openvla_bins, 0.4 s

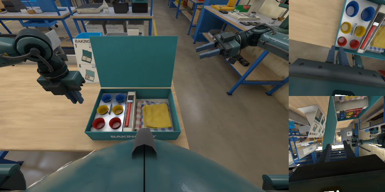R 248 -193 474, -94 21 26, 2 81 -59, 39. L -259 15 415, 1 66 75, 100 -2 0, 13. Base. Head 0 49. Camera 549, 0 -66 -75

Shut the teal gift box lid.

114 106 136 98 133 162 98 94 134 128 128 128 129 16 128 128 128 128 128
